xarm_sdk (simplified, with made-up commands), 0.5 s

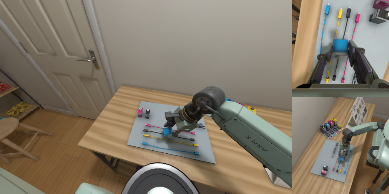R 494 -7 86, 2 30 -95, 94 33 12, 41. Base. Head 19 43. Camera 235 27 522, 69 24 -68, 33 -95 0
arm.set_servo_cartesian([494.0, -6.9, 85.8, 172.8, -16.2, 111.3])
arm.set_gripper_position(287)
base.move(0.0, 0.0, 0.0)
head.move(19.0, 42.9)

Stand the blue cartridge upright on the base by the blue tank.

arm.set_servo_cartesian([545.3, -30.2, 95.7, 170.9, 3.0, 119.0])
arm.set_gripper_position(219)
